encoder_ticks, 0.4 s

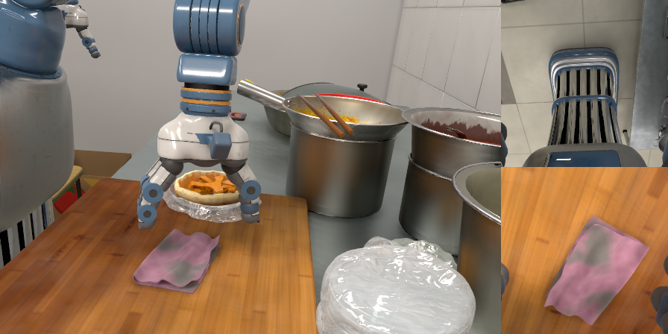R joints 85 53 -68 104 79 55 67, -288 -524 123, -14 -1 -99, -33 94 4, 105, tips 0 -65 117, 15 64 118, -15 62 118. L joints -39 47 -18 101 -8 42 121, 447 -21 211, 0 0 -100, 0 -100 0, 115, tips 0 72 116, 15 -71 117, -15 -71 117. Torso joints 253. Camera -788 -607 360, 94 5 -34, 8 -99 8
3012,2650,1279,3229,2946,2673,2815,105,0,-65,117,15,64,118,-15,62,118,1608,2581,1845,3199,1961,2531,3428,115,0,72,116,15,-71,117,-15,-71,117,253

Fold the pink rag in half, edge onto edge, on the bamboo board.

3054,2633,1326,3123,2875,2723,2530,114,0,-71,116,15,70,117,-15,70,117,1608,2581,1845,3199,1961,2530,3428,115,0,72,116,15,-71,117,-15,-71,117,254
